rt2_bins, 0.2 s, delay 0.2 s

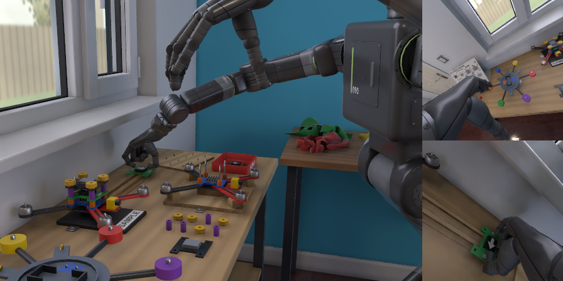R 616 -360 781, 0 0 -100, 94 -34 0, 23, tips 17 20 107, 17 74 107, 6 43 74, -10 40 66, -21 39 60. L 450 386 1136, 0 0 -100, -100 0 0, 96, tips 15 12 123, 21 -106 124, 4 -106 125, -13 -107 122, -28 -104 102. Camera 509 978 1194, -8 -97 -23, -100 8 2

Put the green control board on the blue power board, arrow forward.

0 128 128 128 128 128 128 207 128 132 128 128 124 129 128 128 128 128 128 128 128 128 128 128 128 128 128 128 128 0 128 128 128 128 128 128 128 128 128 128 128 128 128 128 128
